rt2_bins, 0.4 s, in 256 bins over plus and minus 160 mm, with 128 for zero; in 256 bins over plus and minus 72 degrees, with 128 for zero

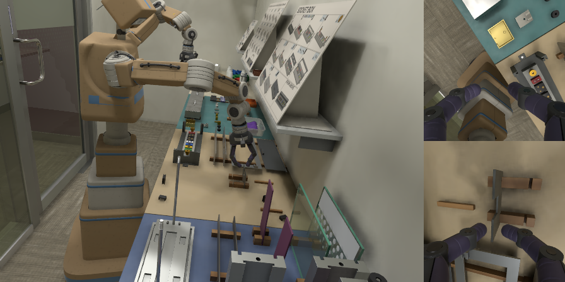R 516 -362 80, 24 -7 -97, -93 25 -25, 17, tips 0 -17 146, 0 16 146. L 350 234 281, -1 0 -100, 70 -71 -1, 32, tips 0 24 146, 0 -24 147. Base. Camera 76 -1330 627, 27 88 -40, 96 -24 12

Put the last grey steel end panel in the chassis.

0 131 127 115 128 127 128 221 128 128 128 128 128 128 128 128 128 128 128 128 190 128 128 128 128 128 128 128 128 128
